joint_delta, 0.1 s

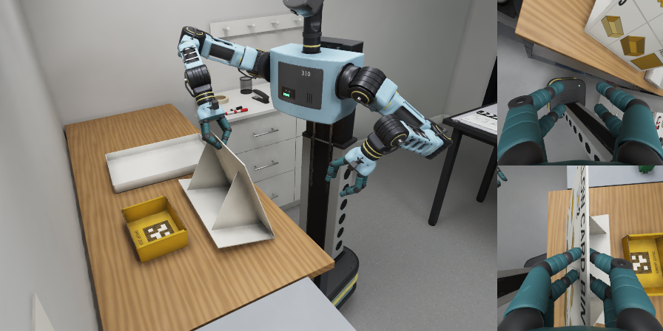R joints -60 141 64 107 121 -48 75, 475 -27 260, 12 51 -85, 95 -32 -5, 0, tips 19 -4 130, 19 8 131, -19 4 129, -19 -9 130. L joints -35 42 45 140 89 -97 112, 301 301 169, 21 -49 -85, 1 -87 50, 43, tips 18 30 131, 19 -30 131, -19 -30 131, -19 30 131. Torso joints 729. Base. Camera 1099 746 753, -60 -62 -50, -70 71 -4

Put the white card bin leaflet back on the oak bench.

R451519505401564470403501t500518489i500467476m500476484r500528483 L500500499499500500499499t500500500i500499500m500499500r500499500 B500500500
